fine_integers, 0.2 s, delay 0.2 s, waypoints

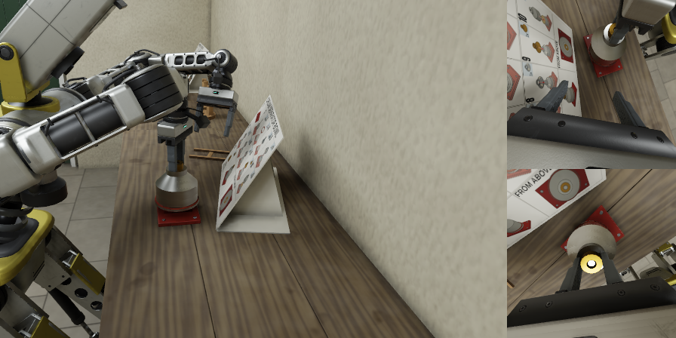R 307 162 140, 0 0 -100, -32 -95 0, 35. L 394 301 190, -16 -45 -88, -94 35 -1, 83. Base. Camera 423 -793 561, 8 91 -41, 100 -6 6
30666,16247,13976,30992,-5053,-19,3501,39385,30084,18989,15490,-22266,3963,8305,0,0,0

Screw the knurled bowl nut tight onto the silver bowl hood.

30670,16305,14004,29785,-9949,-13,2351,39357,30082,19027,15489,-22264,3966,8305,-17,2,4
